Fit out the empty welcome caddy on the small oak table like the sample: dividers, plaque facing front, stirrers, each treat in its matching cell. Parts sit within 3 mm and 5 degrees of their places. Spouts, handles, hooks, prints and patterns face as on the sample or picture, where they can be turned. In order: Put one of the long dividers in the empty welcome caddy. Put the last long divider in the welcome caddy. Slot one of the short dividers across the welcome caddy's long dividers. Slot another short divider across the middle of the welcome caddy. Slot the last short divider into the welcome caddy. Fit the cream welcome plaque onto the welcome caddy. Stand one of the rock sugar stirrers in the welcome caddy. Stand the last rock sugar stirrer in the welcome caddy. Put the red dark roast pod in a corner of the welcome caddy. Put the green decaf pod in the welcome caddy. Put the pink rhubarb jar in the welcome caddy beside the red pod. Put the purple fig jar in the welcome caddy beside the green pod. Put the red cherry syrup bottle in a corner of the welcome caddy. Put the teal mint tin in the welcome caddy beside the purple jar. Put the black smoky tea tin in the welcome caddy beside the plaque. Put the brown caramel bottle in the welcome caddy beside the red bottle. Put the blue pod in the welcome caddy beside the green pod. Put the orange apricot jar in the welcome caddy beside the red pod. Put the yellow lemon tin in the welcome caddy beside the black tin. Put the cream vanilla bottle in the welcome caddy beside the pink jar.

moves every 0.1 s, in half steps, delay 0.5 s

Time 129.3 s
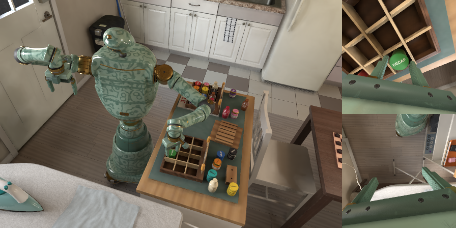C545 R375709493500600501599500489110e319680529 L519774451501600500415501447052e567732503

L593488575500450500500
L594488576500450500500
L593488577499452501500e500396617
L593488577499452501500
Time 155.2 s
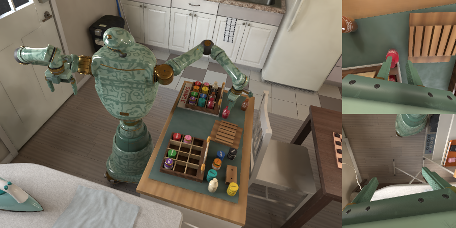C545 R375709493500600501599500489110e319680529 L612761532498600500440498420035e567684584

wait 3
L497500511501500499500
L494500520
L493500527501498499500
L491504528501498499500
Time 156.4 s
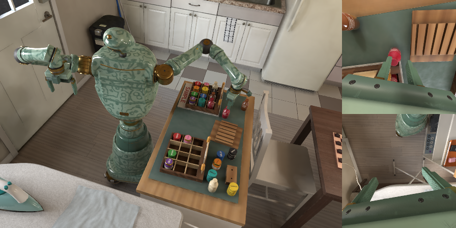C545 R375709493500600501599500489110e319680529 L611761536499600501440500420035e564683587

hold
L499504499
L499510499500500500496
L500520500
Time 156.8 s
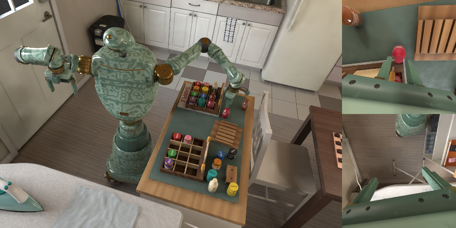C545 R375709493500600501599500489110e319680529 L610762539500600501440501420035e563683589

L500526500499500501496
L501524499
L500518500
L500510500
hold
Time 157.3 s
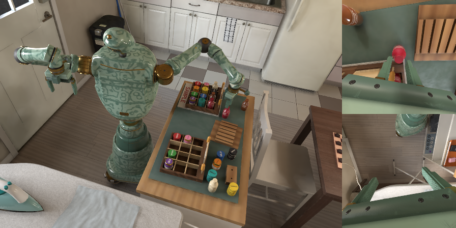C545 R375709493500600501599500489110e319680529 L610763538500600501440501420031e564685588

hold
L500498500501500499496
hold
L499500501500500500496
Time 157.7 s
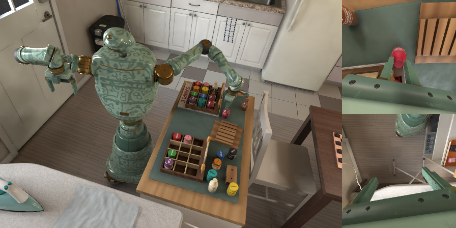C545 R375709493500600501599500489110e319680529 L610768538499600501440500420027e565687588

L499500501499500501496
hold
L500500500500500500496
hold
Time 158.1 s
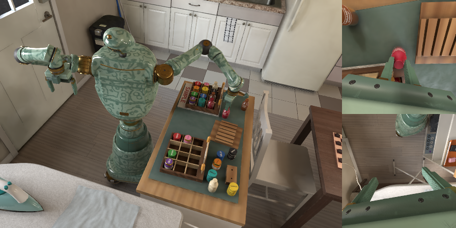C545 R375709493500600501599500489110e319680529 L610768538500600502440501420023e565686588

hold
L499490499
L496478496
L487462481500502500500
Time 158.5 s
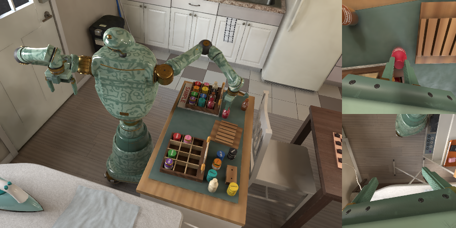C545 R375709493500600501599500489110e319680529 L610768538500600501440500420023e565687588

L476452462500506500500
L462450439500508500500
L451452419500508500500
L444456406499510501500
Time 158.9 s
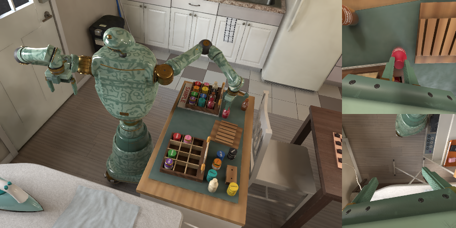C545 R376709493500600501599500489110e319680529 L610766538500600501440501420023e565685588

L442458403499510501500
L440460402499510501500
L440460402499510501500
L439462403499512501500
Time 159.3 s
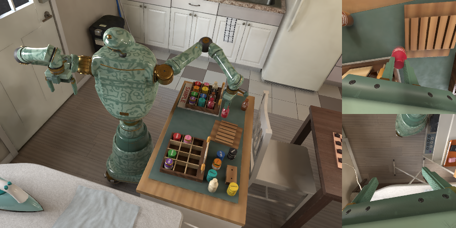C545 R375709493500600501599500489110e319680529 L602756525500600501436501423023e565679583

L440462402499512501500
L440460402499510501500
L440460402499510501500
L442462403499510501500
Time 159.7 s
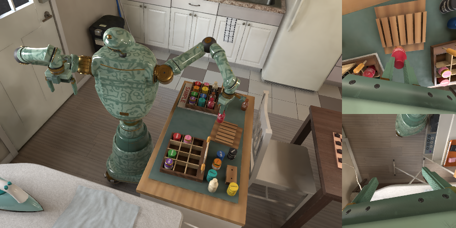C545 R375709493500600501599500489110e319680529 L590748505500600501431501428023e568674571

L442466403499510501500
L440472399499512501500
L439478398499512501500
L439486398499510501500e470484398
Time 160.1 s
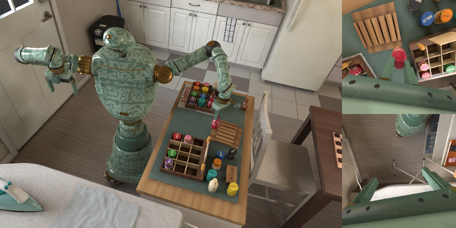C545 R375709493500600501599500489110e319680529 L577740483499600501425500434023e571672554

L439496398497510500500e457480399
L439512400497510500500e452488402
L443530407497510500500
L450552415496510501500e466526413
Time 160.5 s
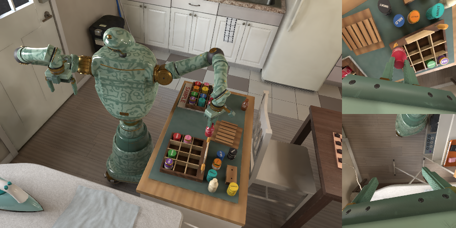C545 R376709493500600501599500489110e319680529 L565734462499600502420500440023e571672533

L456566423496510501500e477546422
L465570439e484550438
L475564454497504500500
L485546473
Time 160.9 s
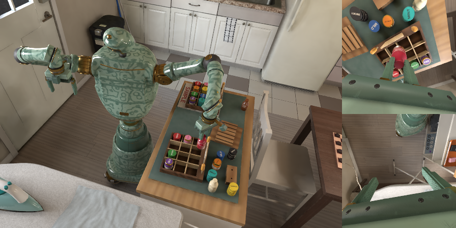C545 R375709493500600501599500489110e319680529 L552737441499600502416500446023e561670512

L494526489499502499500
L499510496
hold
hold
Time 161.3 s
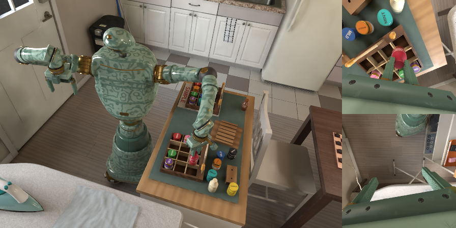C545 R375709492500600501599500489110e319680529 L544751428498600501413499450023e556679497

L501498501
hold
L501498501
L501498501
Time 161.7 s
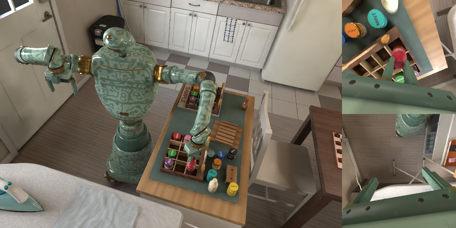C545 R375709493500600501599500489110e319680529 L543755426498600501413499451023e555681495

L503498503
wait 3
L501498499
L503500500
L506502503501500499500
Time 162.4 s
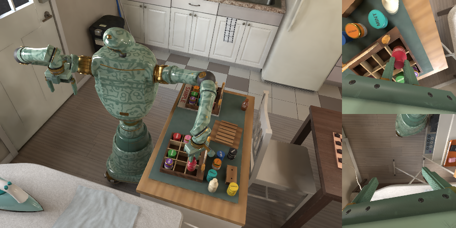C545 R375709493500600501599500489110e319680529 L544755426498600501413499451023e556681495

L507504504500500497500
L506506503500500497500
L504510501
L503524500
L500536500
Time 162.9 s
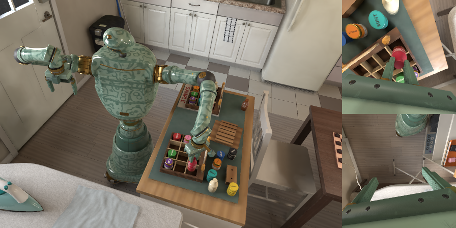C545 R375709493500600501599500489110e319680529 L544756426499600501413499451023e556681495

L500538500
L500534500
L499524501
L500514503
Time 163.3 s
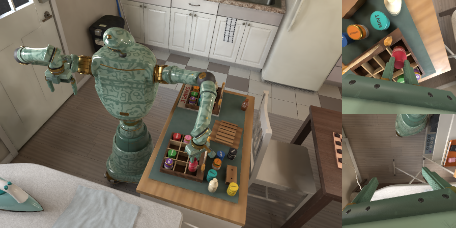C545 R375709493500600501599500489110e319680529 L545759427500600501413500451023e556682495

hold
L501500501
hold
hold
